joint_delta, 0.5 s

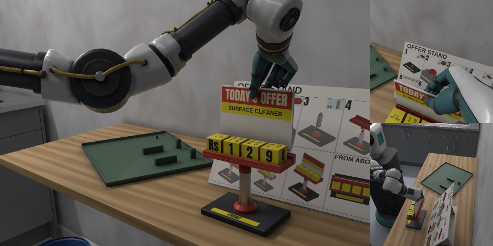R joints 64 43 54 58 -93 -9, 580 -506 279, 2 43 -90, 100 2 3, 0, tips 15 40 124, 24 54 125, 6 53 126, -10 43 56, -22 41 51. Torso joints 389. Base. Camera -141 -928 424, 73 64 -25, 65 -76 -4

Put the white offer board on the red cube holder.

R453518538545528500500t502520491i498491496m499490495r500499500l500500500 B500500500
